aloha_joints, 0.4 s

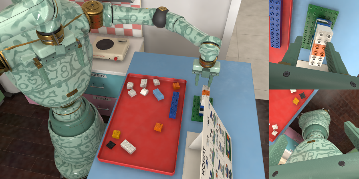R joints 143 23 -94 93 -94 126 -152, 404 -78 473, 0 0 -100, 0 -100 0, 110. L joints 87 54 -77 65 -132 108 100, 572 457 154, 1 0 -100, 82 57 0, 44. Torso joints 286. Base. Camera 978 -265 964, -54 43 -73, 67 74 -6
[1.526, 0.949, -1.348, 1.136, -2.307, 1.890, 1.740, 0.40, 2.491, 0.403, -1.632, 1.617, -1.641, 2.204, -2.658, 1.00, 0.286, 0.000, 0.000, 0.000]

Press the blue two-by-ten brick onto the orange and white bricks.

[1.375, 1.054, -1.302, 1.548, -2.319, 1.829, 2.071, 0.40, 2.491, 0.403, -1.632, 1.617, -1.642, 2.204, -2.658, 1.00, 0.286, 0.000, 0.000, 0.000]
